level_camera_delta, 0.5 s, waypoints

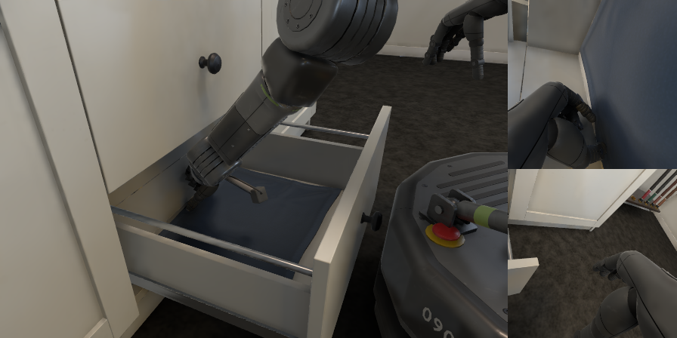R 377 179 695, 0 100 0, -34 0 94, 96, tips 15 -12 123, 21 106 124, 4 106 125, -13 107 122, -28 104 102. L -136 451 647, -53 84 14, -23 1 -97, 18, tips 13 -24 124, 15 -69 125, 7 -43 75, -10 -41 66, -22 -39 60. Camera 568, -1 50 87, 100 2 0

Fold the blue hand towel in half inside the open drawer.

R500500500 L501501500500500500491t502493500i501506500m500500500r500500500l500500500
